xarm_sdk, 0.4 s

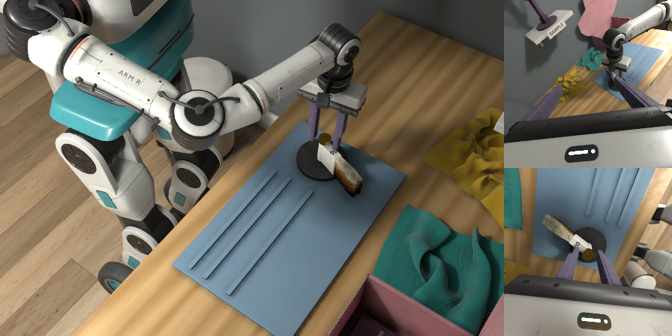R 487 39 91, 0 0 -100, -100 1 0, 44. L 437 252 387, 62 -51 -60, -73 -65 -21, 128. Camera 728 -759 1041, -29 54 -79, 89 46 0
right.set_servo_cartesian([487.2, 39.4, 90.6, 180.0, -0.3, -90.7])
right.set_gripper_position(290)
left.set_servo_cartesian([437.5, 252.1, 387.2, -161.0, -50.8, -63.3])
left.set_gripper_position(850)

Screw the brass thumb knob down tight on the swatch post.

right.set_servo_cartesian([486.7, 39.1, 107.3, 180.1, 0.1, -90.9])
right.set_gripper_position(291)
left.set_servo_cartesian([437.6, 252.0, 387.3, -161.0, -50.8, -63.2])
